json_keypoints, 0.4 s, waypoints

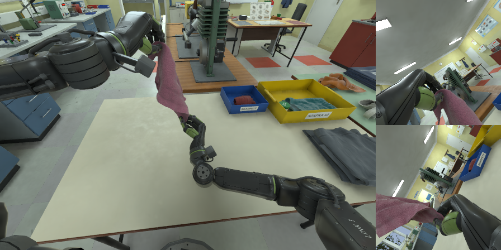R 513 109 158, 50 83 25, 86 -51 -1, 0, tips 16 43 122, 21 57 125, 4 57 124, -12 53 122, -28 56 109. L 523 171 406, 80 -16 -57, -56 12 -82, 2, tips 17 -44 121, 21 -61 125, 4 -61 125, -12 -56 121, -27 -58 109. Base. Head 10 44. Camera 103 16 529, 71 12 -70, 17 -98 0
{"right": {"points": [453.5, 9.5, 128.0, 504.8, 114.1, 158.3, 522.0, 103.9, 158.2], "thumb": [15.8, 43.0, 122.2], "index": [21.0, 57.4, 124.9], "middle": [3.9, 56.6, 123.7], "ring": [-12.4, 53.3, 121.7], "little": [-27.9, 55.7, 109.2]}, "left": {"points": [426.5, 189.5, 475.2, 516.8, 171.9, 397.4, 529.2, 169.4, 415.5], "thumb": [17.1, -44.3, 121.3], "index": [20.8, -61.5, 125.2], "middle": [3.5, -61.2, 124.8], "ring": [-12.2, -56.3, 121.2], "little": [-27.4, -57.7, 109.5]}, "base": [0.0, 0.0, 0.000], "head": [0.174, 0.768]}

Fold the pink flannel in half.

{"right": {"points": [466.1, -19.0, 139.8, 506.2, 92.6, 160.9, 524.3, 84.2, 161.2], "thumb": [16.8, 55.1, 117.3], "index": [20.4, 48.8, 121.7], "middle": [4.1, 55.7, 123.5], "ring": [-12.4, 53.2, 121.7], "little": [-27.8, 56.3, 109.2]}, "left": {"points": [428.6, 185.3, 474.7, 518.6, 168.0, 396.6, 530.0, 165.6, 412.8], "thumb": [16.6, -52.1, 117.5], "index": [20.4, -51.9, 121.9], "middle": [3.9, -56.9, 123.0], "ring": [-12.2, -56.3, 121.3], "little": [-27.4, -57.6, 109.5]}, "base": [0.0, -0.2, 0.000], "head": [0.176, 0.768]}
